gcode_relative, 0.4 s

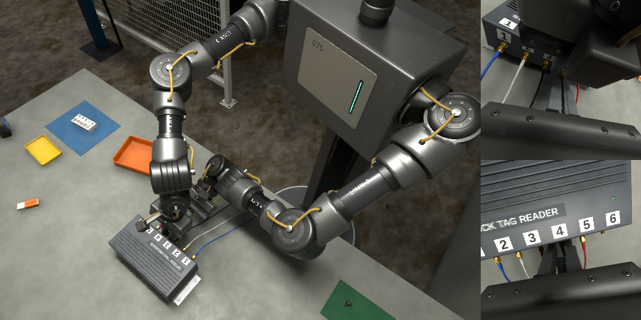R 612 -48 896, 22 -8 -97, 28 -95 14, 15. L 585 -56 898, 87 12 -48, 27 -93 26, 2. Base. Camera 668 384 1786, -34 -48 -81, -82 58 0

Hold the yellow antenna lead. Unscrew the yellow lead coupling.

T1 G91 G1 X1.6 Y-3.6 Z0.9 A33.8 B8.8 C2.7 S15.4
T2 G91 G1 X0.0 Y0.0 Z0.0 A0.0 B0.0 C0.0 S0.3
M100 (base) 0.0 0.0 0.1
